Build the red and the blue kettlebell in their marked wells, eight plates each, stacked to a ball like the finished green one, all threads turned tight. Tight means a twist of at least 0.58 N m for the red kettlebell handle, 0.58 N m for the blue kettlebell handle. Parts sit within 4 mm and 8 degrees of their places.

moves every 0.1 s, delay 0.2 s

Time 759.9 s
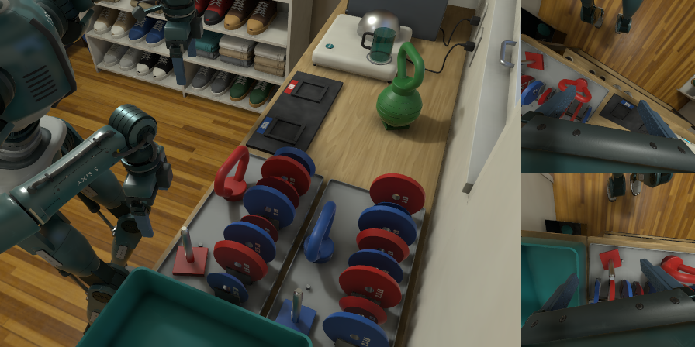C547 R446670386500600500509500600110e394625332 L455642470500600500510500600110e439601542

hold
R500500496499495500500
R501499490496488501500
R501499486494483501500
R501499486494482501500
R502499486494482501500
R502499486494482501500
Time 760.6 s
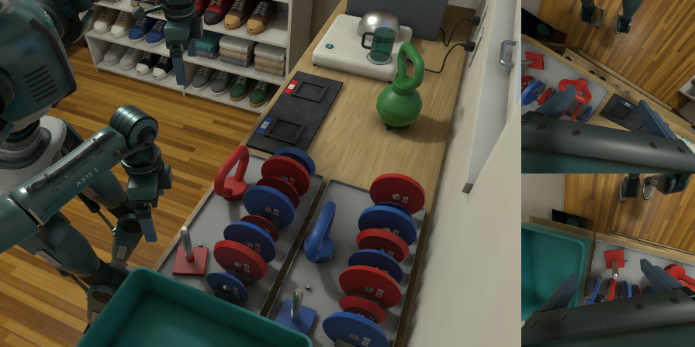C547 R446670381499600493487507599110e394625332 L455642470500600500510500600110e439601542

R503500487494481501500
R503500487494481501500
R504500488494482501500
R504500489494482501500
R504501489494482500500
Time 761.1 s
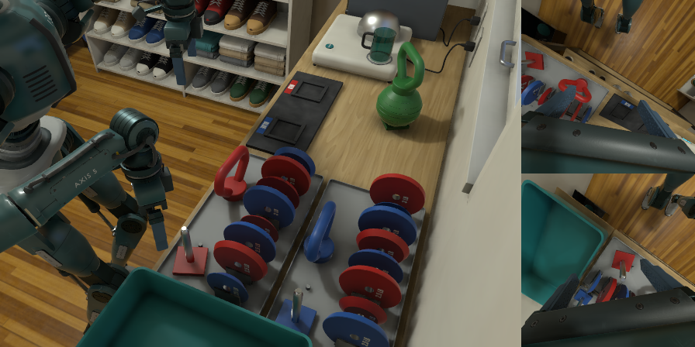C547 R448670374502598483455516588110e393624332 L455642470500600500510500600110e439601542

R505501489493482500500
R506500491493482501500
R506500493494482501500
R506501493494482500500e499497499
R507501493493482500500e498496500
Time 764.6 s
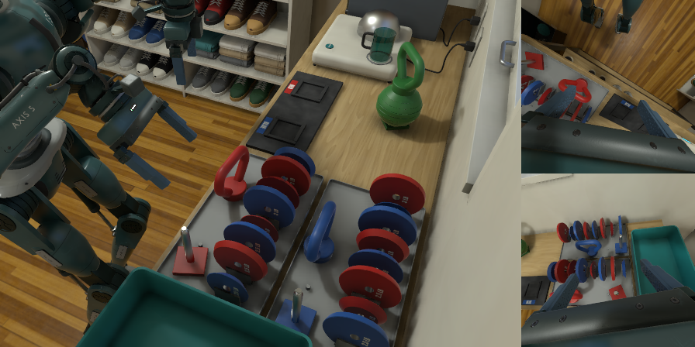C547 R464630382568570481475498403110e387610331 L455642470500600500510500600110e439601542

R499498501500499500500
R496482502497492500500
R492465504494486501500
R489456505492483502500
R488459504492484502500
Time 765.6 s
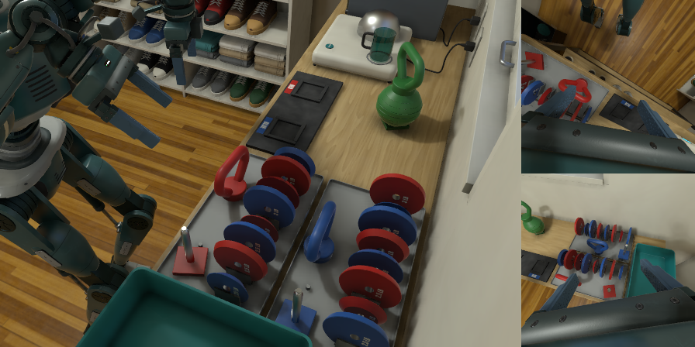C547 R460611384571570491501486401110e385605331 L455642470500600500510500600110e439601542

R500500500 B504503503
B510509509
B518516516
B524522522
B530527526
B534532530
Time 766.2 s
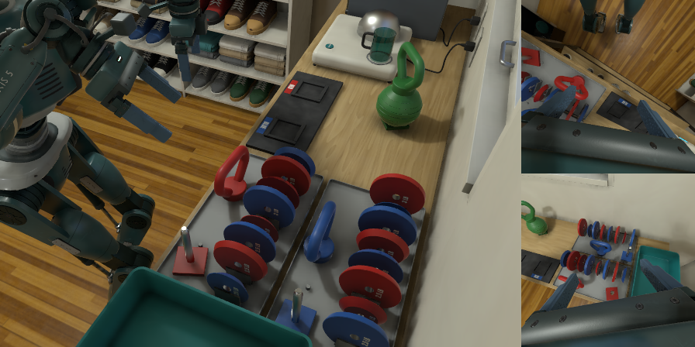C547 R467611391571570493504486401110e397605338 L460642477501600500506500600110e443601551

B538535533
B539537536
B540537536
B539536535
B536533532
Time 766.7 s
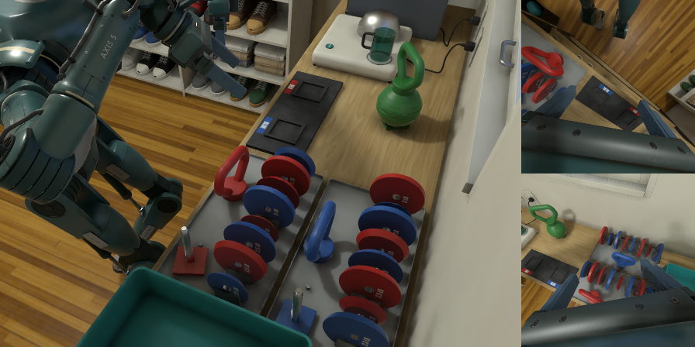C547 R495611422571570502516486402110e433605361 L478642506500600500494500600110e452601579

B532530529
B528526525
B523520520
B516514514
B508507508
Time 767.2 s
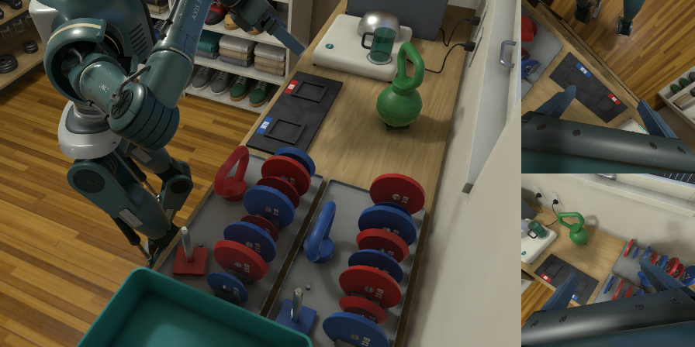C547 R517611453570570509527486405110e460605384 L491642535500600500484500599110e456601602

hold
hold
hold
hold
hold
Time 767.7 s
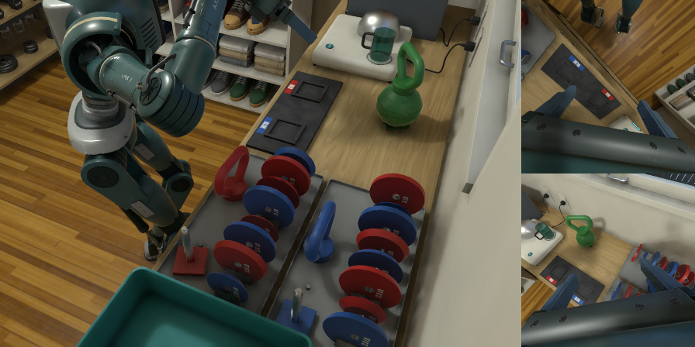C547 R520611458570570511528486405110e463605387 L492642540500600500482500598110e457601605

hold
hold
R495519486505505503488 L509508500494495501500
R490538472509510506476 L519515501488490503500
R488546465511513507500 L523519502485488503500
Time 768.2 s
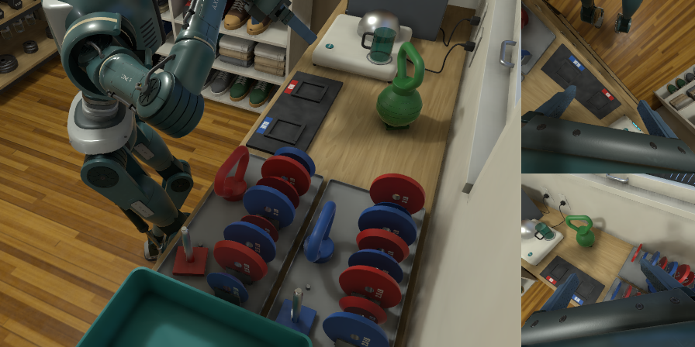C547 R520614456570571511526489404106e461607385 L494643540500600497479503598110e457602606

R487545465511513507477 L523518502485488503500
R485543465510513507500 L522518503485487503500
R483542464509514507483 L522517504485487503500
R482541462508514508500 L521518505485488503500
R481540461508514508484 L521518506485488503500
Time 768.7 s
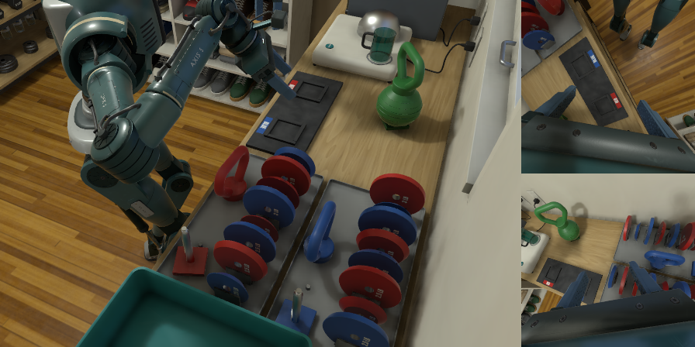C547 R512637438563577509502510401065e440621373 L506653541497595470457526586110e455614611

R479538461507515508500 L520517507485488503500
R476536460505515508495e453516498 L519517509485487503500
R473533460504515509500 L517517511485488503500
R470530459503516509500 L516517513485488503500
R466527459502516510500 L514517514485488503500
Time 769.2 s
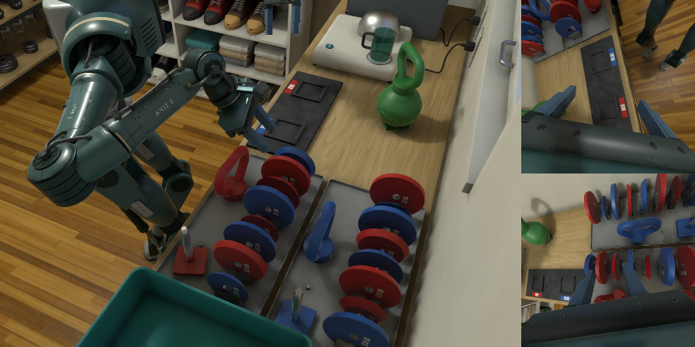C547 R500657417552585503474520406048e414629371 L516662545501583444438544564110e452626616

R462524460501516510500 L512516516485488503500
R459520461500516510500e459506512 L510516518485488503500
R457517463499516510500e461507514 L509515519485488504500
R455515465499516511500e462502514 L507515521484488504500
R453515467498516511500e465497516 L505515522484488503500e483518509
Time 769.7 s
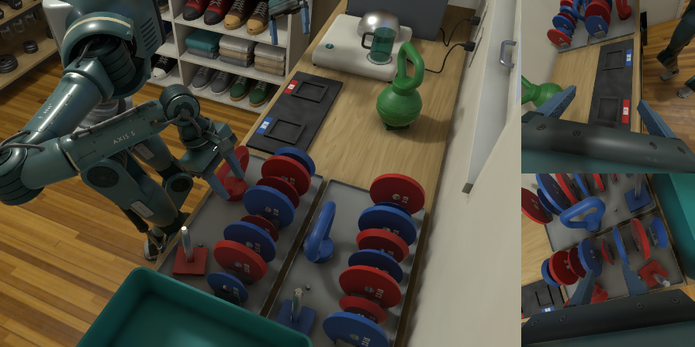C547 R480669396536593492444514418048e390632376 L522670554511565425423554535110e445637620

R457521471497517511500e471495514 L502514524485488503500
R464527477497516510500e478494511 L500511525485488503500
R478520487498510506500 L498512526485488504500
R492507496 L496511527485489504500
L493510528485489504500
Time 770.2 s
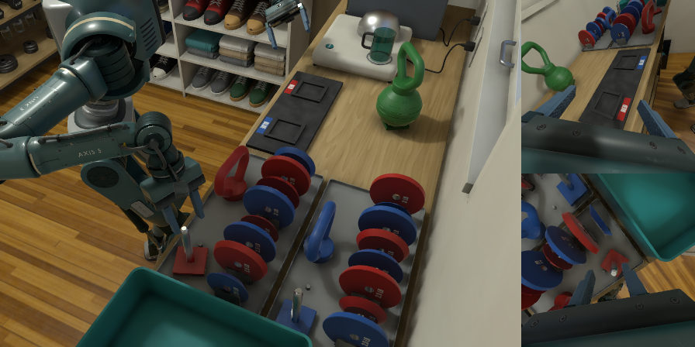C547 R460680383516597481423501436048e377630383 L524677567525543413416553501110e435646625

L492509529484489503500
L490508529484488503500
L489507529485488504500
L488506529485489504500
L489505528486490504500
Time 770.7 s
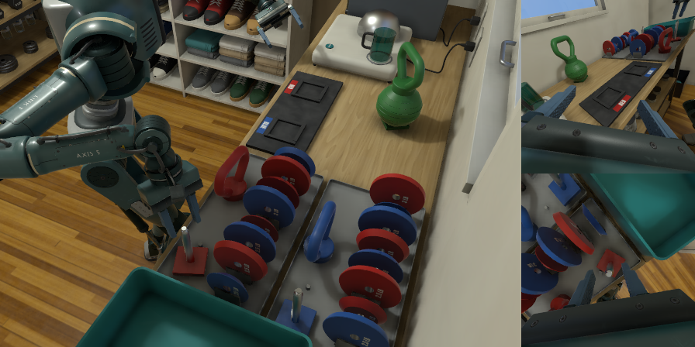C547 R460680383516597481423500436048e377630383 L519682582542520411415543469110e423653628

L493504518491493502500
hold
L500500500499500500500
hold
hold
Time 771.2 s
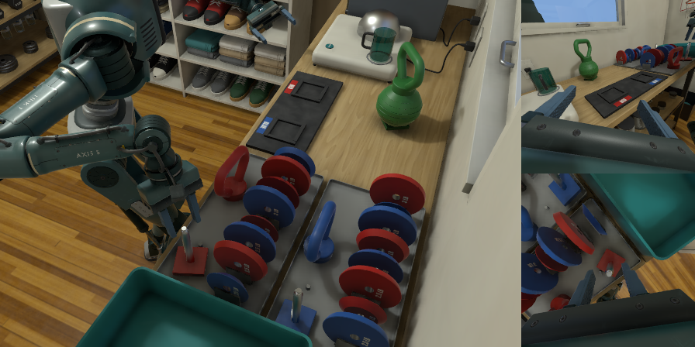C547 R460680383516597481423500436048e377630383 L516683590550509414418535455110e417655629

hold
L500500499
L500500498
hold
hold
hold
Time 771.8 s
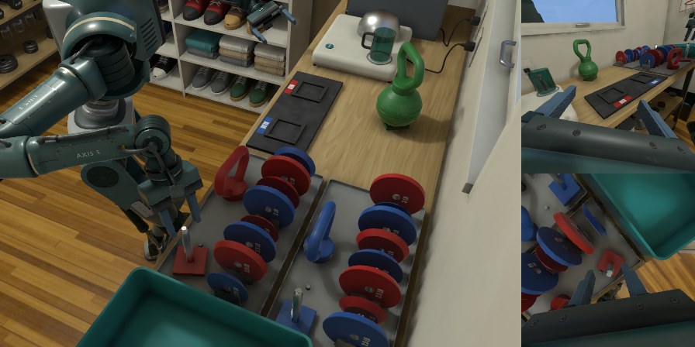C547 R460680383516597481423500436048e377630383 L516683589550509414418535455110e417655629

R500515500
R499530501501500500500e500502501
R499537501e499506501
R500535500e502504499
R500529500e504502498
R500521500e502504499
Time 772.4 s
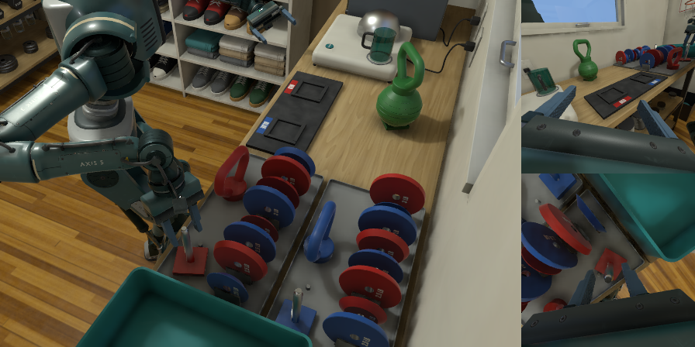C547 R460692383516597482423501436048e377632383 L516683589550509414418535455110e417655629

R500511500
hold
hold
R500500500500500500460
R500500500500500500460
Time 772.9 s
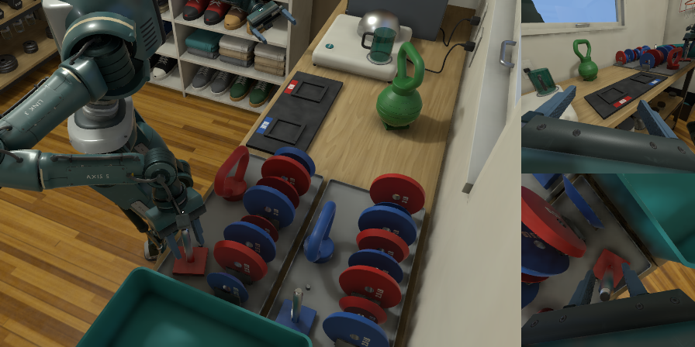C547 R460700383516597482423501436048e378633382 L516683589550509414418535455110e417655629

R500500500500500500460
R500500500500500500462
hold
hold
hold
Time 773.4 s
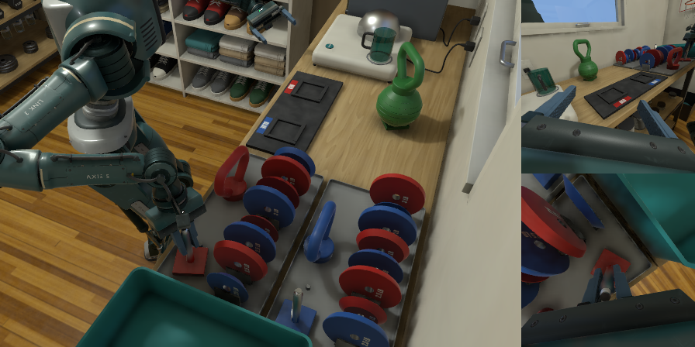C547 R460700383516597482423501436018e378633382 L516684590550509414418535455110e417655629

hold
hold
hold
R500489500
R500477500
R500465501e495497503
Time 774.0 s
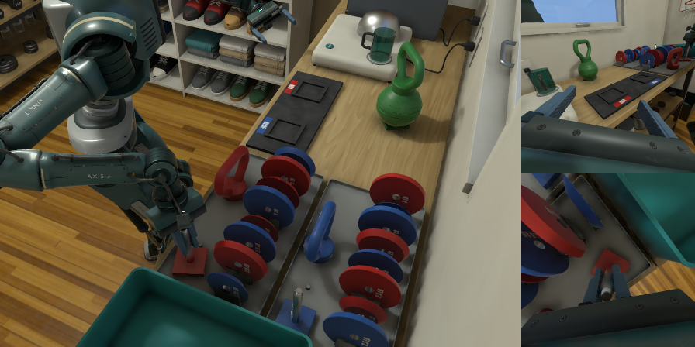C547 R460699383516597482423500436018e378632382 L516684589550509414418535455110e417655629

R501456503500499500500e498498501
R504452509501496502500e508497495
R508453518503492505500
R517460529504490505500 L500500500
R524469538505490503500
